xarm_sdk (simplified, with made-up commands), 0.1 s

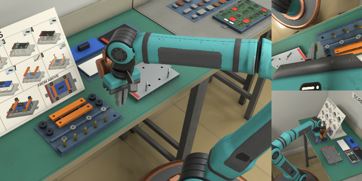R 304 193 61, 0 0 -100, 0 100 0, 7. Camera -451 742 984, 57 -46 -68, -58 -81 6
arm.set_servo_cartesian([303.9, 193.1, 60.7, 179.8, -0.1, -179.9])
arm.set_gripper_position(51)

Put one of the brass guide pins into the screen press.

arm.set_servo_cartesian([326.5, 135.9, 70.0, 180.2, 0.1, -180.0])
arm.set_gripper_position(0)
